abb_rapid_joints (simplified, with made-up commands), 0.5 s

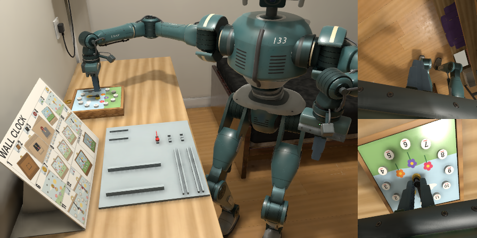R joints 97 105 -94 86 -91 91 -143, 271 -647 88, 1 1 -100, 83 56 1, 13. L joints 96 59 -86 111 96 -98 -132, 421 260 148, -1 0 -100, -8 -100 0, 0. Torso joints 321. Base. Camera 1197 288 690, -74 -43 -52, -48 87 -3
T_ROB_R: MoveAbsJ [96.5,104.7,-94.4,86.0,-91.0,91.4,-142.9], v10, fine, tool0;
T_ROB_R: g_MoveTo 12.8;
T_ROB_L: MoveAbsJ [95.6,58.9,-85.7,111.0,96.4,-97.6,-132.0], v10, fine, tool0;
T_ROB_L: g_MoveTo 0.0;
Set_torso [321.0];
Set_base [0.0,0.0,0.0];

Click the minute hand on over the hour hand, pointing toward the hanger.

T_ROB_R: MoveAbsJ [95.6,104.5,-95.5,85.1,-91.3,89.5,-145.8], v30, fine, tool0;
T_ROB_R: g_MoveTo 0.0;
